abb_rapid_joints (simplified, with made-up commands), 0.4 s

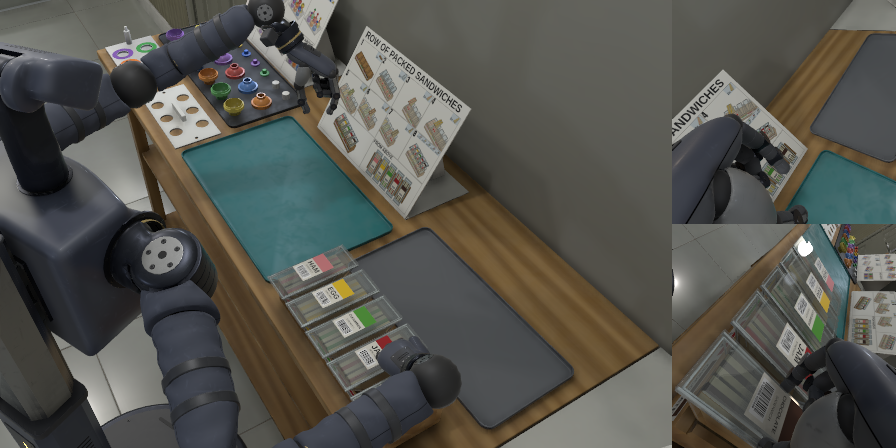R joints 106 132 -103 108 117 -77 -96, 231 -543 114, 25 -11 -96, 43 90 1, 31, tips 15 15 124, 15 77 126, 6 45 63, -10 43 56, -22 42 51. L joints 87 -2 -53 53 81 -82 -6, 606 -114 296, -21 -12 -97, -50 87 0, 19, tips 15 -23 124, 15 -71 125, 7 -43 74, -10 -40 66, -21 -39 60. Torso joints 699. Base. Camera -345 -781 1111, 59 39 -71, 55 -83 0
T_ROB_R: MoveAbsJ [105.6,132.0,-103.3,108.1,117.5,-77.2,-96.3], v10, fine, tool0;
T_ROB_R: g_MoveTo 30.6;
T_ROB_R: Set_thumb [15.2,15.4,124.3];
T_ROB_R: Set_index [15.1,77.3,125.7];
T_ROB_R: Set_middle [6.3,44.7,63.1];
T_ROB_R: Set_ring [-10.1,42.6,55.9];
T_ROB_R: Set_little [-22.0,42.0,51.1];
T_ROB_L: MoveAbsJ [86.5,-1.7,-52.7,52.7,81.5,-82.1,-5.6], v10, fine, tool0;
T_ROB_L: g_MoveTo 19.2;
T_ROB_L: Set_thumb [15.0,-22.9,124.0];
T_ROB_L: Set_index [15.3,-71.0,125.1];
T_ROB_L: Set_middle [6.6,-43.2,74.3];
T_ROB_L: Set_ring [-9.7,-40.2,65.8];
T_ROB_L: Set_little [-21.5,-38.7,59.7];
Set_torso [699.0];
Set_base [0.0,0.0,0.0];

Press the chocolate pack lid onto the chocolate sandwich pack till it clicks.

T_ROB_R: MoveAbsJ [105.7,132.0,-103.4,108.1,117.5,-77.2,-96.4], v10, fine, tool0;
T_ROB_R: g_MoveTo 36.9;
T_ROB_R: Set_thumb [15.1,11.1,124.2];
T_ROB_R: Set_index [15.1,80.8,125.6];
T_ROB_R: Set_middle [6.3,44.3,63.2];
T_ROB_R: Set_ring [-10.2,42.8,55.6];
T_ROB_R: Set_little [-21.6,42.0,51.2];
T_ROB_L: MoveAbsJ [86.5,-1.7,-52.7,52.7,81.5,-82.0,-5.6], v10, fine, tool0;
T_ROB_L: g_MoveTo 19.3;
T_ROB_L: Set_thumb [14.9,-23.0,124.0];
T_ROB_L: Set_index [15.0,-71.2,125.1];
T_ROB_L: Set_middle [6.6,-43.3,74.5];
T_ROB_L: Set_ring [-9.7,-40.1,65.5];
T_ROB_L: Set_little [-21.2,-38.7,59.6];
